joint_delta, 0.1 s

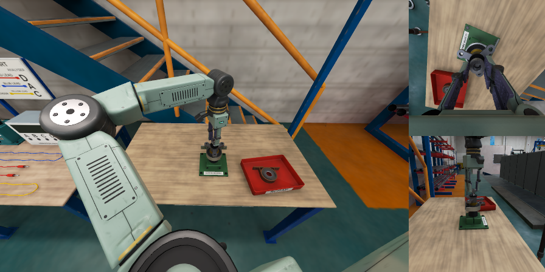R joints -30 113 83 109 66 89 -170, 623 -217 189, 0 0 -100, 100 -1 0, 30. Torso joints 590. Base. Camera 234 -28 602, 69 -25 -68, -34 -94 0

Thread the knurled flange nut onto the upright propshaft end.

R500497505504505495499491
